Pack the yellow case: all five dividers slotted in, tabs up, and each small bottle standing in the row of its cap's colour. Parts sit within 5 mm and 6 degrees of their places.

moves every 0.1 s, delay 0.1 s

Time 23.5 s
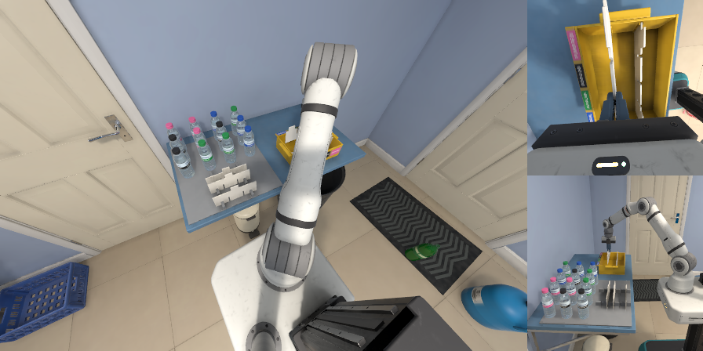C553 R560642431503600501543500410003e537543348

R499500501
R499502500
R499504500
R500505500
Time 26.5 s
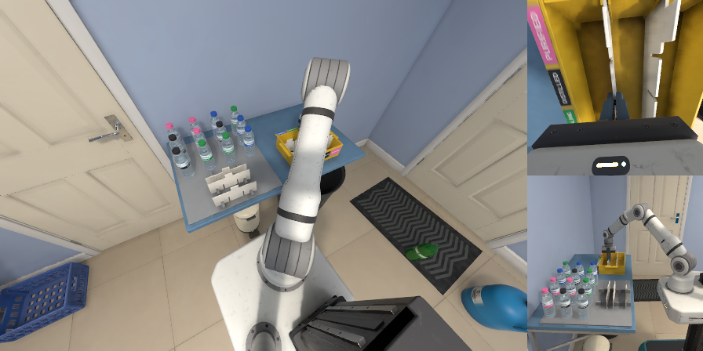C553 R559663431499600499543500410004e540552356

hold
hold
hold
hold
R500487499
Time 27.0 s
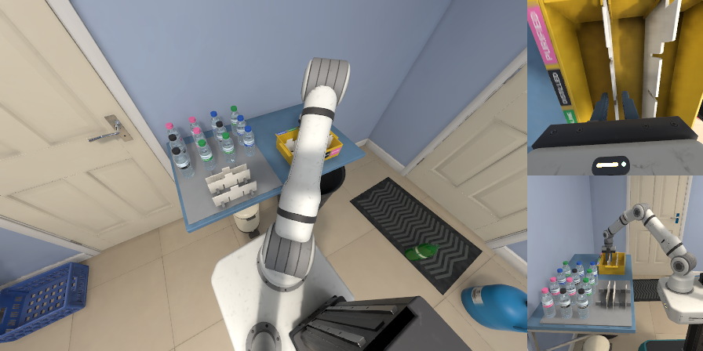C553 R559663431499600499543500410024e540553356

R500472499
R499459499
R497457496
R490466490
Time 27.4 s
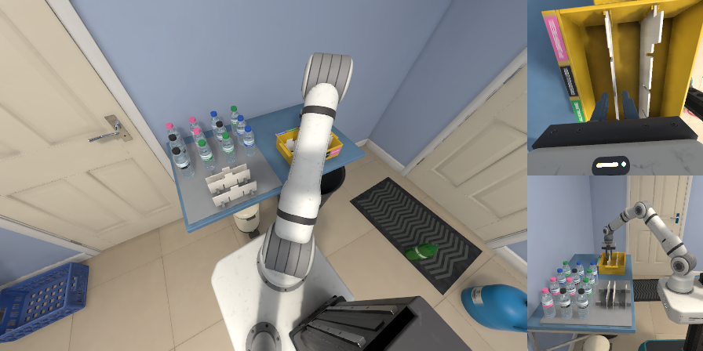C553 R559653431499600499543500410024e539548353

R481480481
R470492471500500500500
R463497464
R459499460
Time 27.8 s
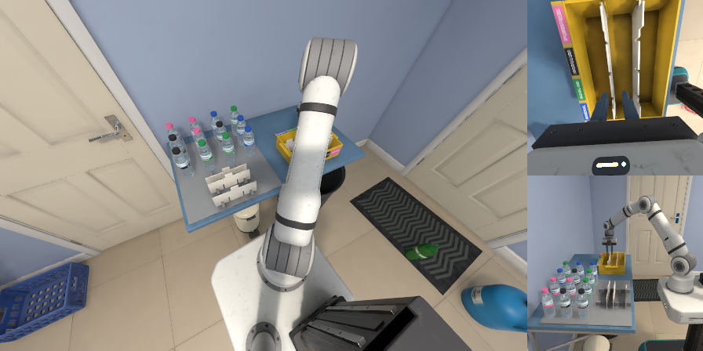C553 R552644424499600500543500410024e534539344

R459499460
R459500461
R459499460
R458499460
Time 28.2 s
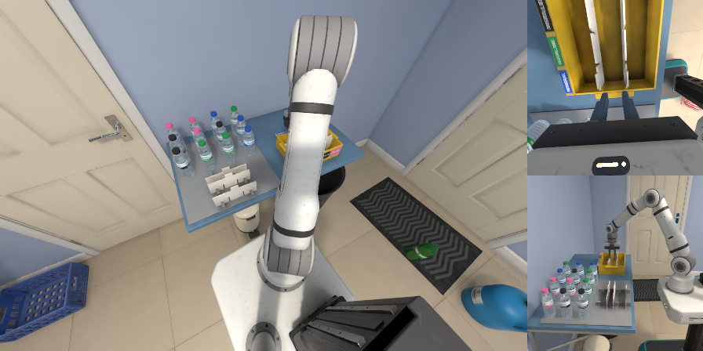C553 R535643408500600500543500410024e526530332

R459499460
R459500460
R459500460
R459500460
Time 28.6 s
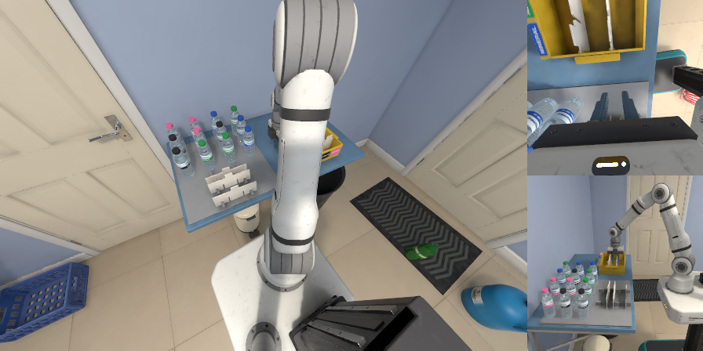C553 R517643391500600500543500410024e519523320

R459499460
R458499460
R458500461
R458500461
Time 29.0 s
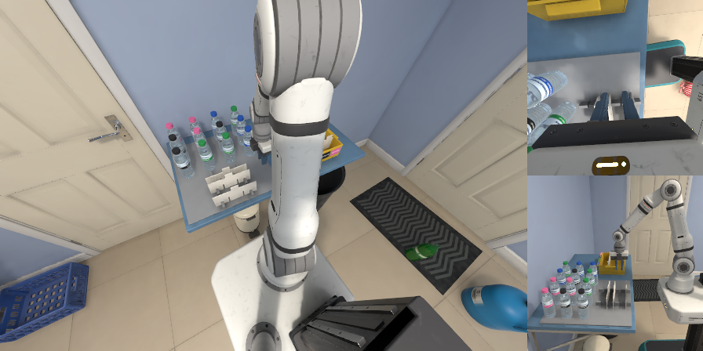C553 R500643374500600500543500410024e514519308

R459499460
R459499461
R461500463
R470505472
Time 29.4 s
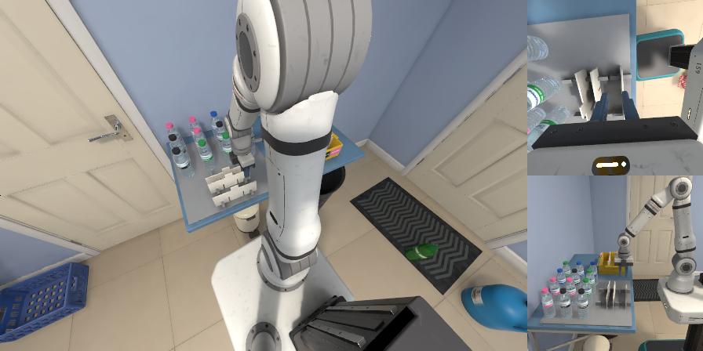C553 R483643358501600500543500410024e511517299

R480510481
R490513491
R496511498
R499507500
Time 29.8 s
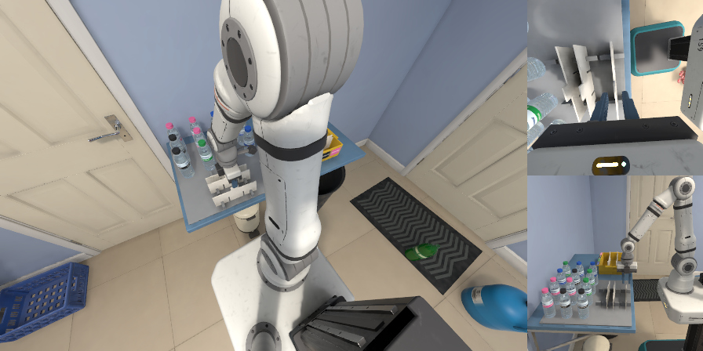C553 R474646349500600500543500410024e508517298

hold
R500500500
hold
hold
hold
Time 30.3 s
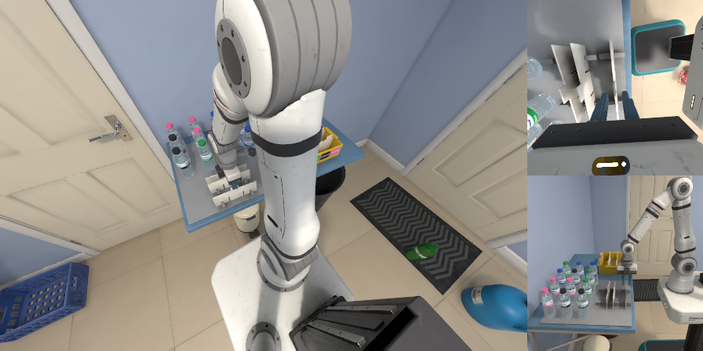C553 R474648349500600500543500410024e507518299

hold
R501508500
R502516501
R502520501
R501519501
